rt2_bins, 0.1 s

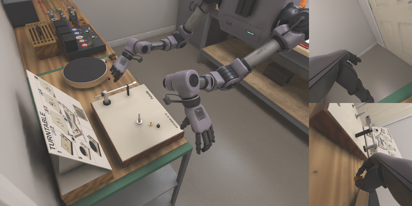R 574 -389 930, 49 -29 -82, 69 71 17, 1, tips 14 35 124, 21 57 126, 5 44 63, -12 41 57, -27 39 52. L 592 222 1058, 1 0 -100, -15 -99 0, 96, tips 15 12 123, 26 -105 124, 5 -106 125, -16 -106 122, -40 -102 103. Base. Camera 990 461 1697, -45 -53 -72, -78 62 4

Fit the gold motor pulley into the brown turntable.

0 129 137 143 129 128 140 255 128 128 128 128 128 128 128 129 128 128 129 128 128 129 127 128 128 128 128 128 128 0 128 128 128 128 128 128 128 128 128 128 128 128 128 128 128 128 128 128
